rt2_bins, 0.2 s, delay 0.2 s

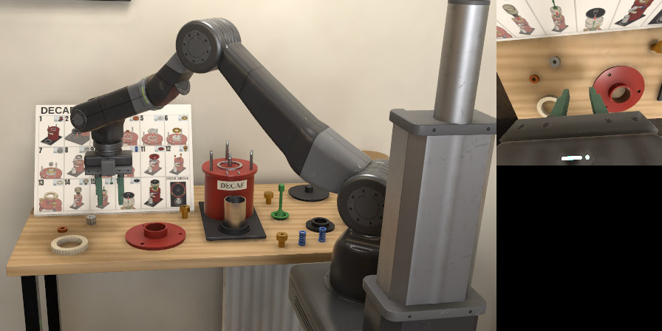R 512 498 86, 0 0 -100, -1 -100 0, 38. Base. Camera -926 435 652, 93 -18 -32, -18 -98 3

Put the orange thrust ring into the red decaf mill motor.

0 133 162 120 128 128 128 168 128 128 128
